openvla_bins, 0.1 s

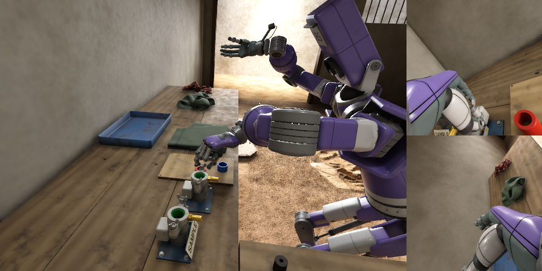R 105 -411 1032, -98 -11 -18, -18 -4 98, 96, tips 15 -12 123, 21 106 124, 4 106 125, -13 107 122. L 2 97 774, -42 87 25, 84 27 47, 19, tips 15 -24 124, 14 -73 126, 6 -43 74, -10 -40 66. Base. Camera 520, 3 -90 -43

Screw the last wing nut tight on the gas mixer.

128 128 128 128 128 128 255 128 128 128 128 128 128 128 128 128 128 128 128 126 127 126 132 120 114 47 128 128 128 128 129 128 128 128 128 128 128 128 128 128 128
